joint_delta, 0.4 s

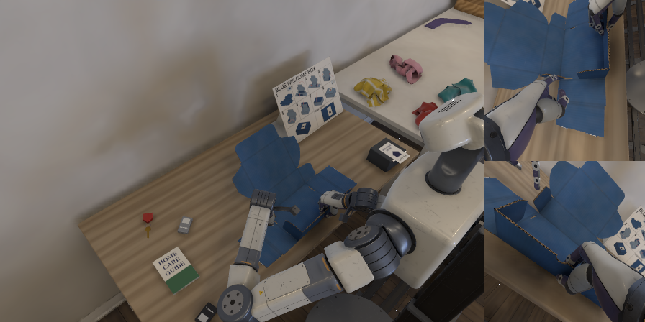R joints -17 13 -37 130 -23 -72 33, 352 -69 31, 11 2 -99, 99 9 11, 0, tips 16 36 123, 21 48 125, 4 48 122, -12 47 121, -27 48 109. L joints 39 54 -55 121 60 -76 4, 420 191 99, -17 23 -96, -59 76 29, 0, tips 32 -78 95, 27 -138 103, 5 -40 64, -10 -38 59, -22 -37 54. Torso joints 730. Base. Camera -38 720 1169, 52 -47 -72, -66 -75 1

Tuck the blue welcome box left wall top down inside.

R500501502486501507503500t502527488i498485492m500496498r501497498l500500500 L353739532591589746355500t500500500i500495494m500500500r500500501l500500500 B500500500
